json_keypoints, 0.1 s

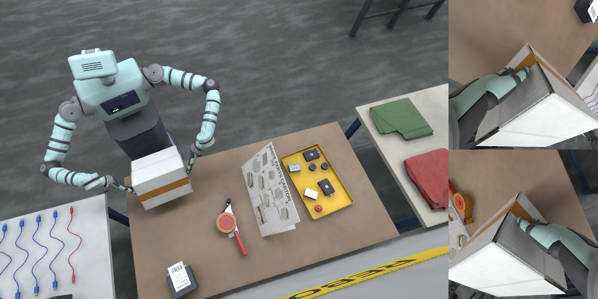R 503 -101 232, 5 99 -9, 22 -10 -97, 39, tips 57 74 72, 29 121 80, 6 131 84. L 529 126 234, -16 -98 -10, -24 -6 97, 40, tips 57 -75 71, 29 -122 78, 5 -131 82. Base. Camera 1105 109 1480, -39 19 -90, 48 88 -2
{"right": {"points": [497.8, -219.9, 242.8, 496.8, -97.6, 260.4, 509.8, -103.6, 203.0], "thumb": [56.7, 74.1, 72.3], "index": [29.0, 121.0, 80.5], "middle": [5.9, 130.7, 83.7]}, "left": {"points": [548.3, 244.1, 245.4, 522.0, 124.5, 262.6, 536.4, 127.9, 204.8], "thumb": [57.2, -74.7, 71.4], "index": [29.2, -122.4, 77.9], "middle": [5.0, -131.4, 82.5]}, "base": [0.0, 0.0, 0.000]}

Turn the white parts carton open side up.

{"right": {"points": [510.8, -216.5, 228.8, 509.5, -94.5, 253.9, 514.1, -99.0, 187.6], "thumb": [59.5, 66.5, 78.4], "index": [29.1, 123.3, 77.1], "middle": [4.0, 132.5, 80.4]}, "left": {"points": [561.1, 236.4, 231.4, 534.3, 117.2, 256.2, 540.1, 121.1, 189.0], "thumb": [58.7, -66.1, 79.4], "index": [29.2, -122.3, 78.1], "middle": [4.7, -130.9, 83.1]}, "base": [0.1, -0.2, 0.000]}
